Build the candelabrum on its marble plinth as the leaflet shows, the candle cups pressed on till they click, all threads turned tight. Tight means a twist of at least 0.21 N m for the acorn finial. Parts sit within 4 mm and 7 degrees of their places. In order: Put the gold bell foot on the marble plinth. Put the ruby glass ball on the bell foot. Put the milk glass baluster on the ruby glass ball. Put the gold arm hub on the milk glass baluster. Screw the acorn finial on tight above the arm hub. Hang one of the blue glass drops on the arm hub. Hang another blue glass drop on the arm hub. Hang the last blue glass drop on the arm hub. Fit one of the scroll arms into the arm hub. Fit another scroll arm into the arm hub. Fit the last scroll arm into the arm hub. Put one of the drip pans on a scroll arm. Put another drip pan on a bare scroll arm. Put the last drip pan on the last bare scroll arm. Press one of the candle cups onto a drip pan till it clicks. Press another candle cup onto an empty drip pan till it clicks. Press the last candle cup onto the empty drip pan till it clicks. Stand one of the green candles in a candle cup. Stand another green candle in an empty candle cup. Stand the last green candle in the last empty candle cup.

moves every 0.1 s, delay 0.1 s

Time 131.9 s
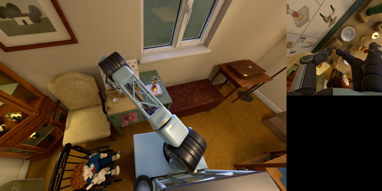C555 R420722434502600499583498444009t500482675i530610669m500514677r470613667e466587352 E493554

Ri500497502m500477489r500492505
Ri500498501r500492505
R500496500
R500488500
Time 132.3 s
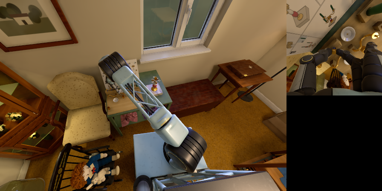C555 R420722434502600499583498444009t500482675i530604673m500514677r470603673e466587352 E493554

R500480500
R501475499
R504472499
R508467500500499500500e511476496
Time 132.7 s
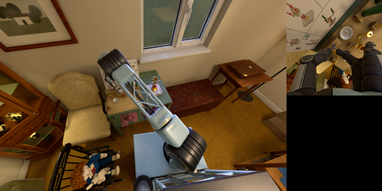C555 R420714434502600499583498444009t500482675i530603673m500514677r470600674e466583351 E493554

R520463501500496500500
R536461501500491500500
R548462501499486499500
R551465501499481499500
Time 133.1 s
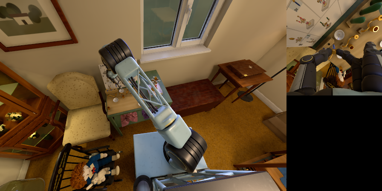C555 R430700434502600500587498451009t500482675i530603673m500514677r470600674e473570349 E493554

R550470501499478499500
R549472501499476500500
R550472501499475500500
R551473501500475500500
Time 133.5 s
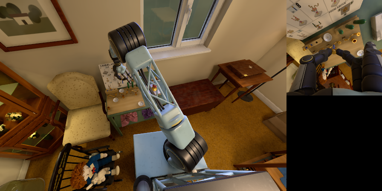C555 R450687434502600500598498480009t500482675i530603673m500514677r470600674e487555347 E493554

R551474501500475499500
R551475500499475499500
R551475501499475499500
R551476501499475500500
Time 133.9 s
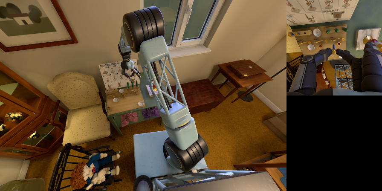C555 R470677435503600501599497516009t500482675i530603673m500514677r470600674e502543346 E493554

R551476501500475500500
R552477501500475500500e540480494
R552478501500475500500e540482494
R553479501499475499500
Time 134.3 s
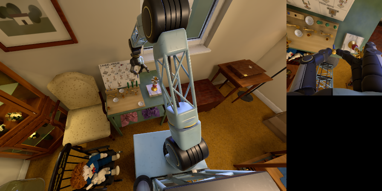C555 R491668435502600502587497549009t500482675i530603673m500514677r470600674e517534343 E493554

R553481501499475499500
R553483501500475500500
R555485501500475500500
R557489501499475500500
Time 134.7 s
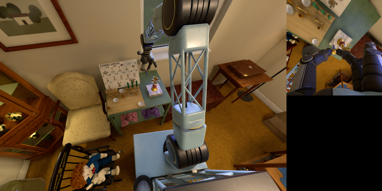C555 R512661435501600503564497577009t500482675i530603673m500514677r470600674e532528340 E493554

R557496502499477500500
R558506501499480500500
R551519501500485500500
R539533501500490500500
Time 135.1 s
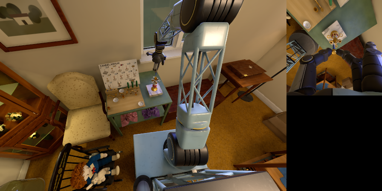C555 R535660436501600503538497593009t500482675i530603673m500514677r470600674e545526338 E493554

R522537501500494499500
R510530500
R502518499
R500509499
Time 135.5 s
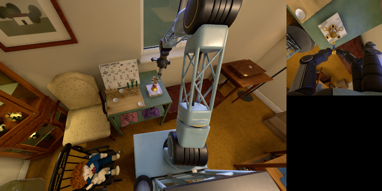C555 R544673436501600503531497595009t500482675i530603673m500514677r470600674e550531344 E493555

hold
R500501500
hold
hold
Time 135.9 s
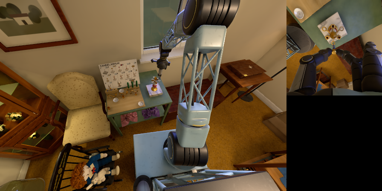C555 R544675436501600503531497595009t500482675i530603673m500514677r470600674e550531345 E493554

hold
R500500500
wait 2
R500502499500500501500
R500504499501500502500
R500506499
R500505499
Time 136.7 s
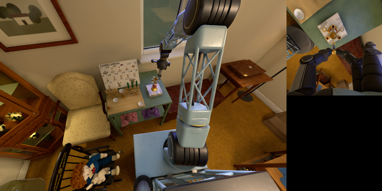C555 R544676436500600504531497595009t500482675i530603673m500514677r470600674e551532346 E493554

R499504499
R500504500
R501505500
R501506500
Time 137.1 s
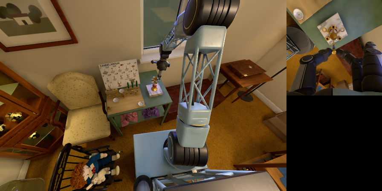C555 R544678436499600504531497595009t500482675i530603673m500514677r470600674e551532346 E493554

R500508500
R500510500
R500508500
hold
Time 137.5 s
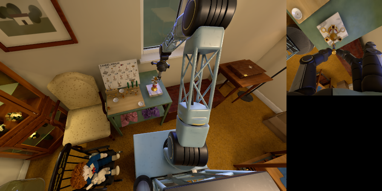C555 R544681436499600504531497595009t500482675i530603673m500514677r470600674e551534348 E493554

hold
hold
hold
R500511500
R500521500
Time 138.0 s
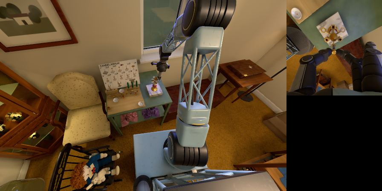C555 R544682436499600504531497595009t500482675i530603673m500514677r470600674e551534348 E493554

R500526500
R500521500
R500516499
R500512500
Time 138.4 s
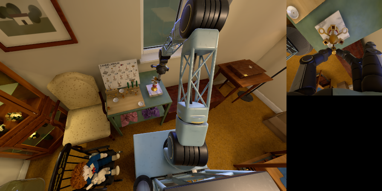C555 R544690436499600503531497595009t500482675i530603673m500514677r470600674e551538353 E493554

hold
hold
R500502499
hold
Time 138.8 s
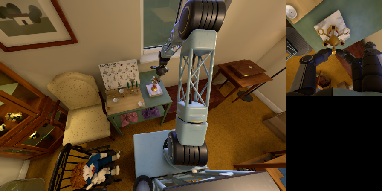C555 R544693436499600504531496595009t500482675i530603673m500514677r470600674e551539355 E493554

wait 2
Rt500508497i500503498m500488495
Rt500501500i500501500m500499500
Rt500499500m500501500
hold
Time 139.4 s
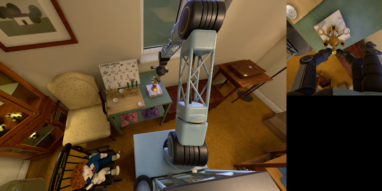C555 R543693436499600504531496595011t500481675i530603674m500516677r470600674e550539355 E493554

Rt500499500
Rt500498500m500501500r500502499
Rt500496500i500501500m500503500r500503498
Rt500496500m500504500
Ri500502499
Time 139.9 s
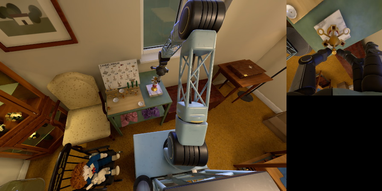C555 R544694436499600504531496595017t500478675i530605672m500518677r470602673e550539355 E493554

Rt500499500
Ri500512492r500511493
Rt500500501m500501501r500516489
Ri500515489r500516489
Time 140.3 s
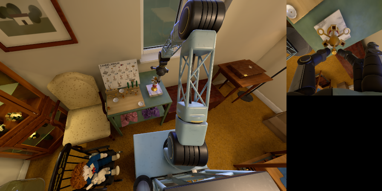C555 R544694436499600504531497595021t500476675i530609670m500520677r470608670e550540355 E493554

Ri500510492m500501501r500512491
Rt500499500i500509493r500507494
R500498500t500498500i500505496m500502500
R500488500t500497500i500505496m500503500r500502498
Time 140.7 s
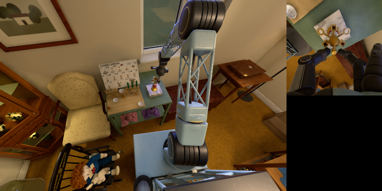C555 R544694436499600504531496595022t500476676i530620661m500522678r470622659e550540355 E493554

R499475500i500503497r500504496e504488487
R491460500500502500500
R481453500500506500500i500502498
R464458499499511500500r500503497
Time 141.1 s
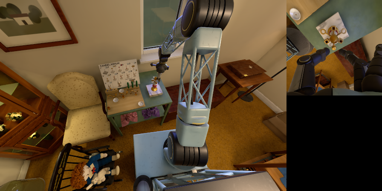C555 R541682436499600504533496594028t500473676i530624658m500524678r470621660e550535350 E493554

R451471498499515500500
R445486498499519500500
R443495498499522500500
R443502498500523500500r500503497
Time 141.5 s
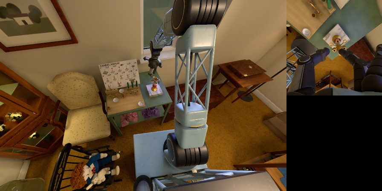C555 R522672435500600503553497585028t500473676i530624657m500525678r470621661e540530344 E493554

R443506498500523500500
R445510498500524499500
R446512499500524499500r500503497
R445514498500523500500
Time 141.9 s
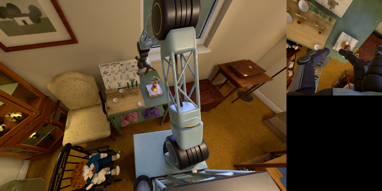C555 R500674434502600503578497562028t500473676i530624657m500525678r470619662e525533344 E493554

R445515498500523500500r500503497
R446516498500523500500r500506494
R446517498500523500500e464520504
R447518498500524500500
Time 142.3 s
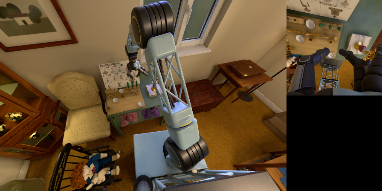C555 R478681434503600502594497534028t500473676i530624657m500525678r470618663e508540346 E493554

R448519499501524500500
R447519498501523500500
R447519498500523500500
R448519498500523501500
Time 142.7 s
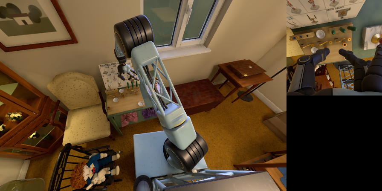C555 R457688433504600500600496501028t500473676i530624657m500525678r470619662e493549347 E493554

R448521499500524501500
R448522498501523501500
R447523498501522500500
R447525498501519500500
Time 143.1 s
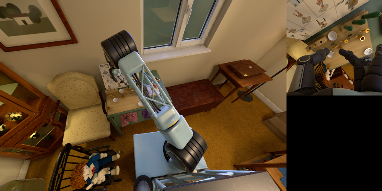C555 R435696432503600499595497468028t500473676i530624657m500525678r470619662e478562347 E493554

R447527499500516501500
R452530499500512501500
R459530499501507501500
R474526499501503501500
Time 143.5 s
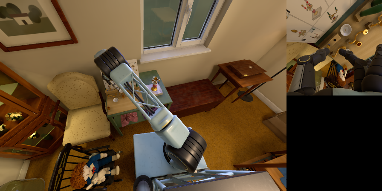C555 R415708432503600498586496449028t500473676i530624657m500525678r470619662e465578347 E493554

R487519499
R498511500
R500505500
R500502500
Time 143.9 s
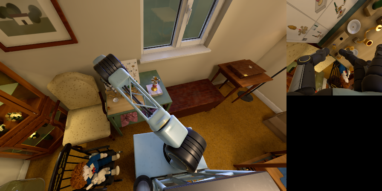C555 R409715432502600499585497448028t500473676i530624657m500525678r470619662e461587348 E493554

R500501500500500500500
hold
hold
hold
R502507500
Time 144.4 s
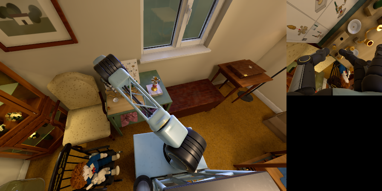C555 R409715432502600499585497448028t500473676i530624657m500525678r470619662e461588348 E493554

R502515499t500502500m500498500
R502519499t500505500m500495500
R501515499t500505500
R501508500t500505500m500495500
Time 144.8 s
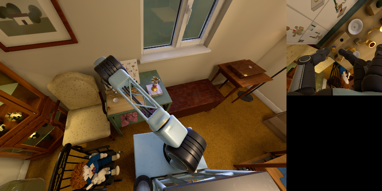C555 R410720431502600498585497448025t500475676i530624657m500523678r470619662e461590348 E493554

Rt500502499m500497499
R500500500t500507498i500496503m500490497r500503497
Rt500503500i500501500m500498500r500506495
Rt500504501i500501499m500497501
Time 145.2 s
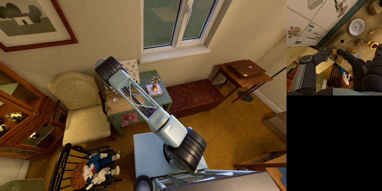C555 R410722431502600499585497448014t500479675i530624658m500517677r470619662e460591349 E493554

Rt500503499i500501500m500494498r500505496
Rt500509496i500494505m500483493r500498501
Rt500514493i500493506m500475488r500492506
Ri500492506m500477489r500492506
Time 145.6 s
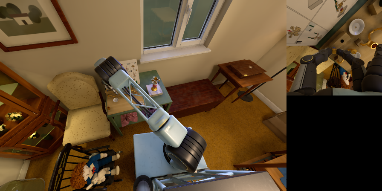C555 R410722431502600499585497448011t500481676i530623658m500515677r470622659e460591349 E493554

Rt500516494i500492506m500476489r500492506
Ri500492506r500492505
Ri500492505r500492505
Ri500492505r500492505
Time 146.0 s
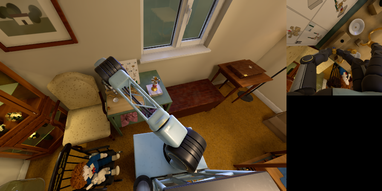C555 R410722431502600499585497448009t500482675i530613666m500515677r470612666e460591349 E493554

R500496500i500492505r500492505
R500489500i500492505r500492505
R500481500i500492505r500492504
R500475500i500494503r500493504
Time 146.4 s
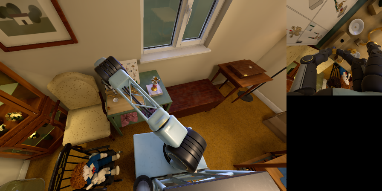C555 R410720431502600499585497448009t500482675i530603672m500515677r470603672e461590348 E493554

R503472501
R508469501r500496502
R521466503500498499500i500498501
R537465505500495500500e523463500
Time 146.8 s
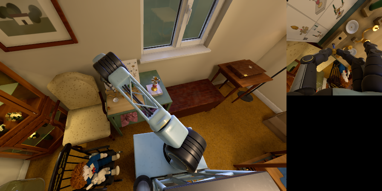C555 R411710431502600499585498448009t500482675i530597675m500515677r470596676e463583347 E493554

R551467507500492500500e530459503
R557470509499490500500
R558473508499488499500
R558477508499486499500
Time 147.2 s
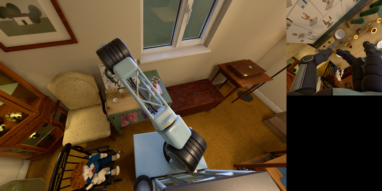C555 R429697434502600500590498456009t500482675i530596676m500515677r470594677e473567347 E493554

R558478508500486500500
R559479509500486500500
R559479509500486499500
R560480508499486499500
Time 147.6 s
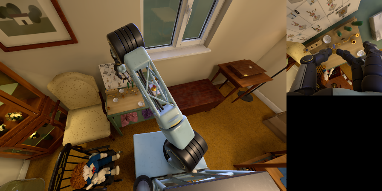C555 R452688437502600500597498475009t500482675i530596676m500515677r470594677e487555348 E493554

R560481508499486499500
R560481508499487500500
R559482509500486500500
R560482509500486500500
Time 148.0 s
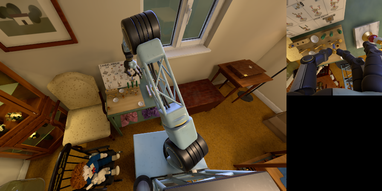C555 R476680441503600500600497494009t500482675i530596676m500515677r470594677e501546348 E493554

R561484508499486499500
R561484509499487499500
R561486509500487500500e537489503
R562487509500489500500e538490502
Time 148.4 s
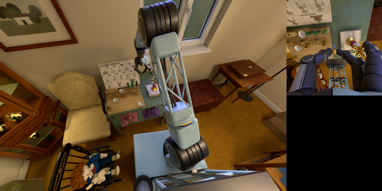C555 R501673444503600501599497514009t500482675i530596676m500515677r470594677e515540349 E493554

R561492508500491500500
R555499508500495500500
R541505507500497499500
R525511504
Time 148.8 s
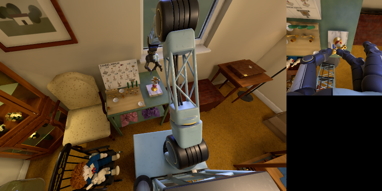C555 R524670448502600501596497526009t500482675i530596676m500515677r470594677e529537350 E493554

R510511501
R502508500
R500504499
hold
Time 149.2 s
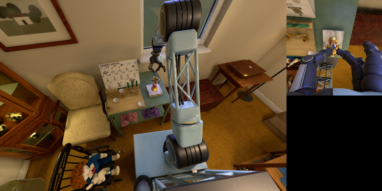C555 R531674448503600501596497528009t500482675i530596676m500515677r470594677e531539352 E493554

R500501500
hold
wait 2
R499502500500500501500
R498504500
